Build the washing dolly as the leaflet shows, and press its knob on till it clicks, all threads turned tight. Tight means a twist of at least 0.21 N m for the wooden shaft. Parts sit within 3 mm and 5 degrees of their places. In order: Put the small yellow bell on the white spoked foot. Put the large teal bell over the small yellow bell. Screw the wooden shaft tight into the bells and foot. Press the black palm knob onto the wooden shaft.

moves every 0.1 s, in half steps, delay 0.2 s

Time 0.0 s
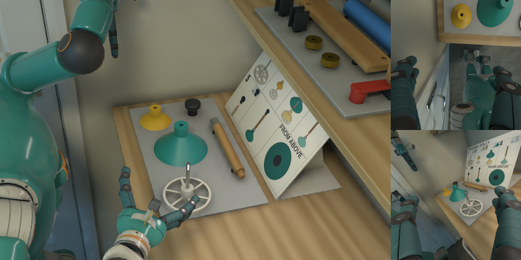C539 R490678425523510597591532475126t500425646i512574647m488574647e430717330 L450664547501600500528500404126t500575645i512426647m488426647e447635479

hold
B500499501
B500496503
B500492505
B500488508
B500485511
B500481513
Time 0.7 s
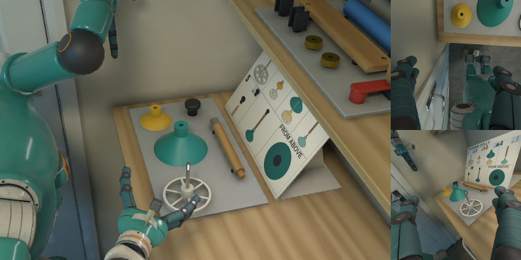C539 R491678425523510597591532475126t500425646i512574647m488574647e431717328 L450664546501600500528499404126t500575645i512426647m488426647e447635478

B500478516
B500474518
B500472520
B500469522
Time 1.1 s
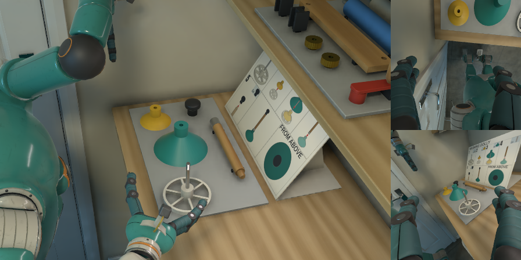C539 R495678420518510598593532480126t500425646i512574647m488574647e441717321 L449664540501600500533499406126t500575645i512426647m488426647e449635471

B501467523
B501465524
B501464526
B500462527
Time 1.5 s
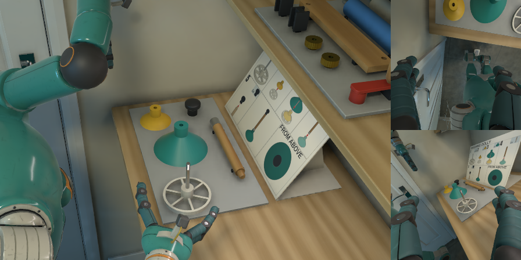C539 R501678415512510599594532486126t500425646i512574647m488574647e455717311 L447664531501600500539499408126t500575645i512426647m488426647e452635462

B500461527
B500461527
B501462527
B501462527
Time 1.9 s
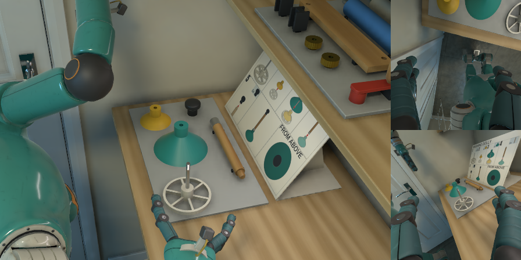C539 R508678409504510599594532493126t500425646i512574647m488574647e467717304 L446664521501600500545499411126t500575645i512426647m488426647e455635454

B501462527
B500463526
B500465525
B500468523
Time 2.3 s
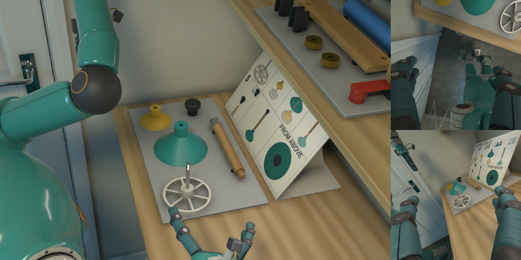C539 R518678403495510599595532501126t500425646i512574647m488574647e489717293 L446664509501600500553499415126t500575645i512426647m488426647e462635441

B501470521
B501472520
B500475518
B500478516
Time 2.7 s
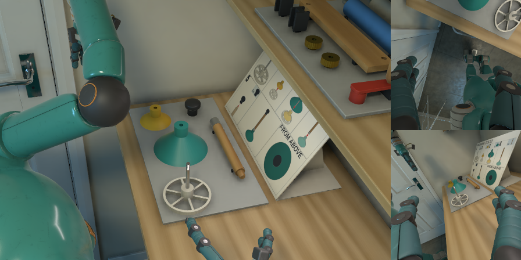C539 R526678398489510599594532508126t500425646i512574647m488574647e503717287 L446664499501600500559499419126t500575645i512426647m488426647e467635434

B500481513
B500485510
B500489508
B500493505
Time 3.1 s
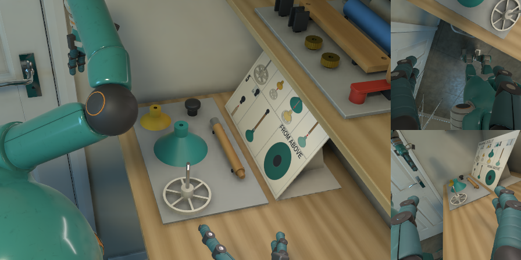C539 R531678396484510598594532512126t500425646i512574647m488574647e513717284 L447664493501600500563500422126t500575645i512426647m488426647e470635429

B500496503
hold
hold
hold
